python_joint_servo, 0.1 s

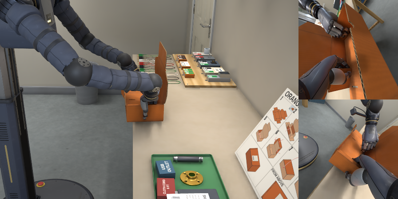R joints 51 28 -73 67 95 -60 -75, 523 -105 864, 2 -3 -100, -14 99 -4, 3, tips 17 50 119, 22 68 124, 4 68 123, -12 68 121, -28 70 110. L joints 25 31 -55 95 17 -44 -13, 538 110 863, 43 24 -87, -49 87 0, 3, tips 17 -52 121, 19 -77 125, 1 -63 129, -13 -59 121, -24 -61 109. Torso joints 836. Base. Camera 525 -1392 1505, 1 92 -40, 100 0 3
right.servo_j([0.896, 0.494, -1.273, 1.161, 1.655, -1.053, -1.307])
right.gripper.move(0.003)
right.move_thumb(0.017, 0.050, 0.119)
right.move_index(0.022, 0.068, 0.124)
right.move_middle(0.004, 0.068, 0.123)
right.move_ring(-0.012, 0.068, 0.121)
right.move_little(-0.028, 0.070, 0.110)
left.servo_j([0.432, 0.540, -0.954, 1.655, 0.290, -0.764, -0.233])
left.gripper.move(0.003)
left.move_thumb(0.017, -0.052, 0.121)
left.move_index(0.019, -0.077, 0.125)
left.move_middle(0.001, -0.063, 0.129)
left.move_ring(-0.013, -0.059, 0.121)
left.move_little(-0.024, -0.061, 0.109)
torso.move(0.836)
base.move(0.000, 0.000, 0.000)

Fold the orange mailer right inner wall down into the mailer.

right.servo_j([0.887, 0.463, -1.286, 1.107, 1.642, -1.044, -1.320])
right.gripper.move(0.000)
right.move_thumb(0.021, 0.077, 0.102)
right.move_index(0.020, 0.050, 0.119)
right.move_middle(0.004, 0.061, 0.121)
right.move_ring(-0.012, 0.064, 0.120)
right.move_little(-0.028, 0.069, 0.110)
left.servo_j([0.431, 0.560, -0.941, 1.767, 0.289, -0.860, -0.210])
left.gripper.move(0.059)
left.move_thumb(0.015, -0.009, 0.122)
left.move_index(0.020, -0.100, 0.125)
left.move_middle(0.002, -0.082, 0.126)
left.move_ring(-0.013, -0.077, 0.122)
left.move_little(-0.026, -0.080, 0.110)
torso.move(0.835)
